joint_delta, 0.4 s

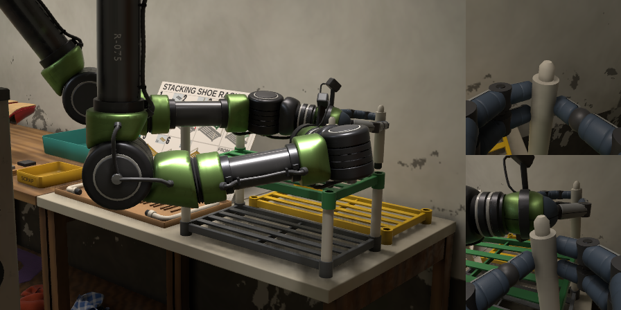R joints 43 -9 109 88 -107 12, 493 -289 274, 92 38 -11, 39 -92 1, 14, tips 0 -14 143, 12 17 146, -12 17 146. L joints -38 27 62 80 -28 12, 684 -278 273, 90 -43 -11, -43 -90 -1, 14, tips 0 16 144, 12 -15 145, -12 -15 145. Torso joints 672. Base. Camera -610 -1019 541, 73 64 -22, 66 -75 1

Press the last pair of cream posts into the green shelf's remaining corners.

R498500502500502502486t500526487i500471485m500471485 L500497505496499505486t500472486i500527486m500528486 B500500500
